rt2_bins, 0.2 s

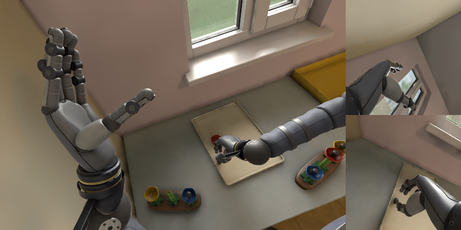R 451 -67 78, 6 22 -97, 96 -27 0, 30, tips 15 25 124, 24 69 125, 6 69 125, -10 40 66, -22 39 60. L 401 170 682, 5 -80 59, -71 -45 -55, 96, tips 15 12 123, 21 -106 124, 4 -106 125, -13 -107 122, -28 -104 102. Camera 193 171 811, 59 -20 -78, -50 -85 -17

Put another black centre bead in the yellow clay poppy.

0 127 125 126 128 128 128 176 128 128 128 128 128 128 128 128 128 128 128 128 128 128 128 128 128 128 128 128 128 0 128 128 128 128 128 128 128 128 128 128 128 128 128 128 128
